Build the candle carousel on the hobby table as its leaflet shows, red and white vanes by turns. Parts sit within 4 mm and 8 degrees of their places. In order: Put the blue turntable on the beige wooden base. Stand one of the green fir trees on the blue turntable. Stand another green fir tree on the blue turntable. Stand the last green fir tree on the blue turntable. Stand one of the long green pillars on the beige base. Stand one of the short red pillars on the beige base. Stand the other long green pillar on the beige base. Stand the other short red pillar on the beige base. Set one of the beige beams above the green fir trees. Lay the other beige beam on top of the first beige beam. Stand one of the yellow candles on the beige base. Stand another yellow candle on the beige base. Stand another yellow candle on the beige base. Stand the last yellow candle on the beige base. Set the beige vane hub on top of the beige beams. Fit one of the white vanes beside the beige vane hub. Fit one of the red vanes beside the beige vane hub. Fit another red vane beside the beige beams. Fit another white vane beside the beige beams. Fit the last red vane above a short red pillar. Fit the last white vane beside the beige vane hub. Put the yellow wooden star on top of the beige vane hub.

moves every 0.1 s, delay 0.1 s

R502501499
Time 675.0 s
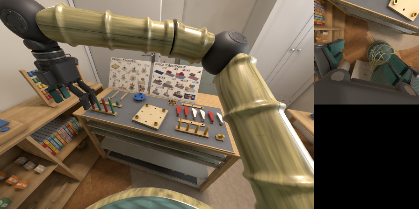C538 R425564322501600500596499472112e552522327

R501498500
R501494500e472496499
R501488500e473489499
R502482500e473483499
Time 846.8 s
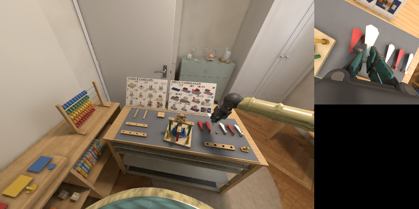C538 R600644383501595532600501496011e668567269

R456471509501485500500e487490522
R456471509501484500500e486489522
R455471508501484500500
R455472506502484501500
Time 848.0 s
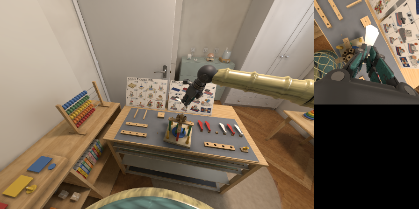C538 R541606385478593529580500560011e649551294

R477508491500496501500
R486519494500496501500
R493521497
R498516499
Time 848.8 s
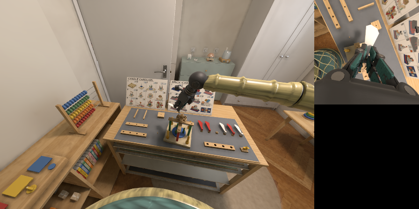C538 R531613381475593527575501566011e646553299

R499504500500499498500
R498508500500499497500
R498510500
R499511500
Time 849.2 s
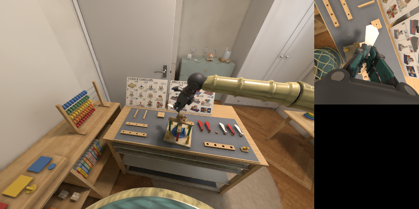C538 R530615381477593527574499567011e645553300

R500510500
R500509500
R499508500
R499508499
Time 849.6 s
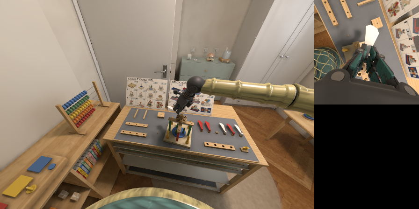C538 R530620381477594527574499567011e645555301

R500505499499499500500
hold
R500500500500500500500
hold
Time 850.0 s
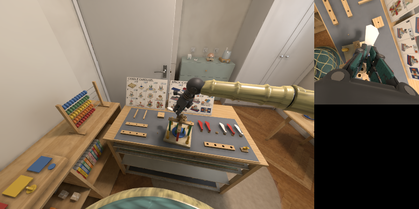C538 R530621381477594526574499568011e645556301

hold
hold
hold
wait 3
R499500500500500500510
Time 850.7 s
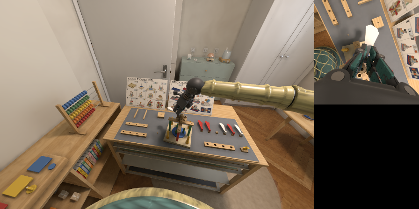C538 R530621381477594527574499567011e645556301

R499500500500500500506
hold
hold
R500495500
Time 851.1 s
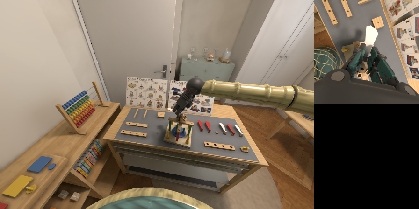C538 R530621381477594527574499567017e645556301

R500486500
R503479500500501500500e502494496
R510477500500503500500
R521483502500506500500
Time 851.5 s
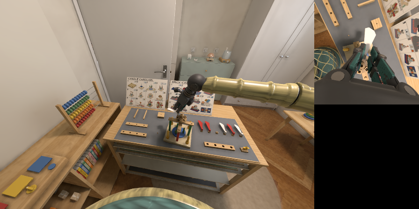C538 R531615381477594527575499566017e645554300

R533496503499509500500
R542510503499513500500
R546519504499517500500
R546525503499519500525e517510480
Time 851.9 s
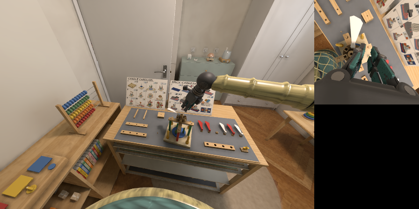C538 R546615382482594529584500553017e651553292

R545528503499521499500e516513482
R544530503499523499500e513513485
R543532504499523499500e511511487
R540535503499522499500e509512490
